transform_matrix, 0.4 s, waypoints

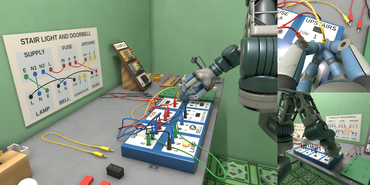R 308 -372 68, 74 -19 -65, -62 -56 -54, 0, tips 0 -10 157, 14 0 160, 0 7 156, -9 0 157. Base. Camera 651 449 396, -16 -93 -33, -98 18 -5
matrix: 0.266 -0.622 0.736 0.308 -0.804 -0.565 -0.187 -0.372 0.532 -0.542 -0.650 0.068; gripper: 0.000; thumb: 0.000 -0.010 0.157; index: 0.014 0.000 0.160; middle: 0.000 0.007 0.156; ring: -0.009 0.000 0.157
base: 0.000 0.000 0.000

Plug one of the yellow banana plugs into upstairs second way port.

matrix: 0.272 -0.627 0.730 0.307 -0.804 -0.565 -0.185 -0.374 0.529 -0.537 -0.658 0.066; gripper: 0.009; thumb: 0.000 -0.017 0.157; index: 0.016 0.000 0.157; middle: 0.000 0.017 0.157; ring: -0.016 0.000 0.157
base: 0.000 0.000 0.001
